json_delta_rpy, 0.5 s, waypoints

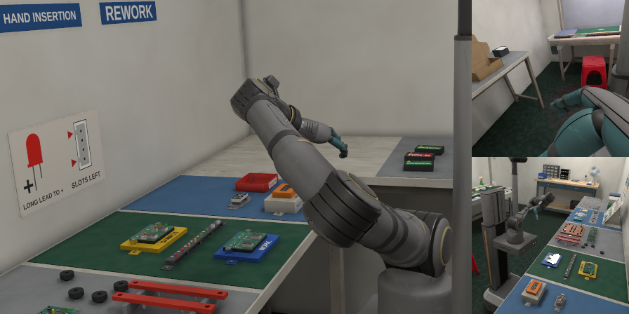R 286 -119 253, 30 -74 -60, -95 -25 -16, 81, tips 13 -10 103, 18 89 104, 3 90 105. Camera -210 995 527, 51 -83 -23, -86 -51 -7

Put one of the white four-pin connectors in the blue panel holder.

{"arm": {"position": {"x": 0.0, "y": 0.3, "z": -0.7}, "rotation": {"roll": 0.1, "pitch": 0.0, "yaw": 0.0}, "grip": 0.79, "index": {"index_x": -4.6, "index_y": 0.0, "index_z": 0.0}, "middle": {"middle_x": 1.0, "middle_y": -49.3, "middle_z": -27.1}}}
